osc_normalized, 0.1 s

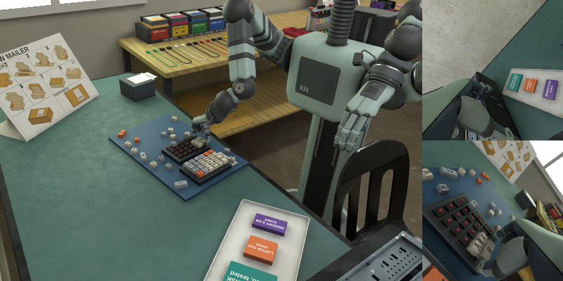R 428 -216 49, 0 -1 -100, 2 -100 1, 24, tips 12 15 104, 12 66 105, 6 37 58, -8 35 52. L 440 281 309, 0 0 -100, -100 0 0, 81, tips 13 10 103, 18 -89 104, 3 -89 105, -11 -90 102. Base. Camera 1069 532 686, -57 -62 -55, -74 67 2

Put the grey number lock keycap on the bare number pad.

[0.000, 0.000, 0.000, 0.000, 0.000, 0.000, 0.31, 0.000, -0.007, 0.000, 0.000, 0.008, 0.000, 0.000, 0.000, 0.000, 0.000, 0.000, 0.000, 0.000, 0.000, 0.000, 0.000, 0.000, 0.000, -1.00, 0.000, 0.000, 0.000, 0.000, 0.000, 0.000, 0.000, 0.000, 0.000, 0.000, 0.000, 0.000, 0.000, 0.000, 0.000]
